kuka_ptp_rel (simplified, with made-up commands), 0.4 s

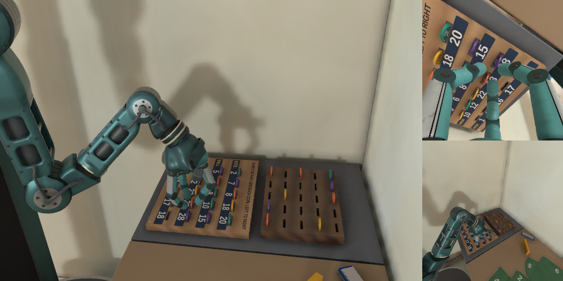R joints -36 -1 134 -16 -94 -162, 355 158 64, 3 1 -100, -98 -18 -3, 22, tips 0 -20 153, 16 9 152, -16 9 152. Torso joints 523. Base. Camera 679 -511 628, -32 81 -49, 94 35 -4

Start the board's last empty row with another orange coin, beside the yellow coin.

PTP_REL {A1 -5.13, A2 12.39, A3 -14.72, A4 -3.20, A5 0.74, A6 4.24}
GRIP(22.0)
